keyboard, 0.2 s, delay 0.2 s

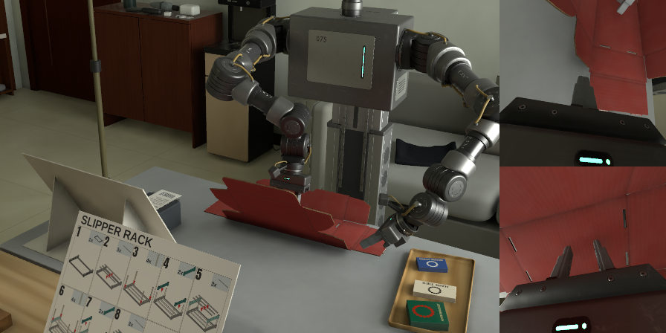R 114 893 1768, -10 98 -18, -88 0 47, 40. L 315 880 1560, -64 67 37, 50 0 86, 0. Base. Camera 1684, 0 39 92, 100 -1 0

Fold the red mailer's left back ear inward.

-
